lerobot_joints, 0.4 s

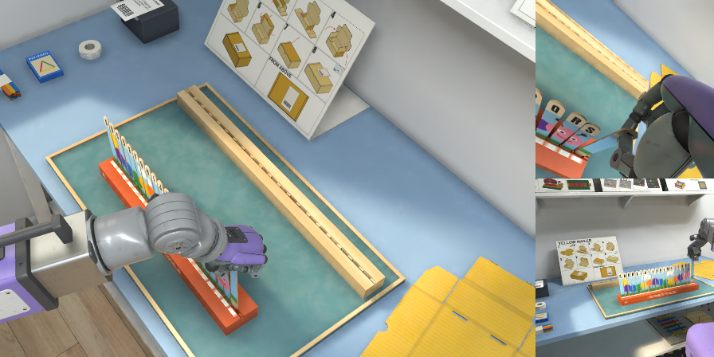R joints 9 102 61 8 -69 -19, 670 -58 169, -5 -5 -100, 99 15 -6, 0, tips 18 41 103, 20 51 102, 7 32 70, -8 28 65, -17 31 56. Torso joints 523. Base. Camera 464 -601 1101, 27 58 -77, 92 -38 4
{"j1.pos": 8.7, "j2.pos": 102.1, "j3.pos": 60.6, "j4.pos": 8.1, "j5.pos": -69.3, "j6.pos": -18.8, "grip.pos": 0, "thumb_x.pos": 17.9, "thumb_y.pos": 40.5, "thumb_z.pos": 103.2, "index_x.pos": 20.2, "index_y.pos": 51.4, "index_z.pos": 101.8, "middle_x.pos": 7.1, "middle_y.pos": 32.2, "middle_z.pos": 70.0, "ring_x.pos": -7.7, "ring_y.pos": 28.4, "ring_z.pos": 64.7, "little_x.pos": -16.9, "little_y.pos": 30.7, "little_z.pos": 56.4, "t1.pos": 523.3, "forward.pos": 0.0, "left.pos": 0.0, "turn_left.pos": 0.0}

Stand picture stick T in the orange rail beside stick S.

{"j1.pos": 8.5, "j2.pos": 101.0, "j3.pos": 60.2, "j4.pos": 7.4, "j5.pos": -68.2, "j6.pos": -19.0, "grip.pos": 0, "thumb_x.pos": 19.9, "thumb_y.pos": 56.4, "thumb_z.pos": 92.0, "index_x.pos": 23.0, "index_y.pos": 37.5, "index_z.pos": 90.6, "middle_x.pos": 7.1, "middle_y.pos": 32.3, "middle_z.pos": 70.0, "ring_x.pos": -7.9, "ring_y.pos": 27.9, "ring_z.pos": 64.0, "little_x.pos": -16.6, "little_y.pos": 30.7, "little_z.pos": 56.7, "t1.pos": 523.3, "forward.pos": 0.0, "left.pos": -0.2, "turn_left.pos": 0.0}
